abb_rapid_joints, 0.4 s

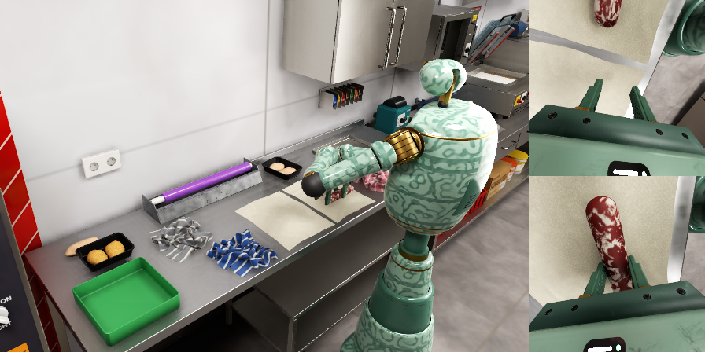R joints 39 -1 -60 75 73 -118 8, 400 24 45, 0 1 -100, -100 1 0, 37. L joints 50 47 -73 114 94 -107 7, 360 204 102, 0 0 -100, -100 0 0, 49. Torso joints 550. Base. Camera -657 1504 1105, 64 -60 -48, -67 -74 3
T_ROB_R: MoveAbsJ [39.3,-0.8,-59.5,75.0,72.5,-118.3,7.5], vmax, fine, tool0;
T_ROB_R: g_MoveTo 37.4;
T_ROB_L: MoveAbsJ [49.9,46.6,-72.7,113.6,93.9,-106.9,6.9], vmax, fine, tool0;
T_ROB_L: g_MoveTo 49.4;
Set_torso [549.6];
Set_base [0.0,0.0,0.0];

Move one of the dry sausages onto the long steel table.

T_ROB_R: MoveAbsJ [39.1,-0.9,-59.7,74.2,71.6,-117.0,6.6], vmax, fine, tool0;
T_ROB_R: g_MoveTo 34.4;
Set_base [0.0,0.1,0.0];
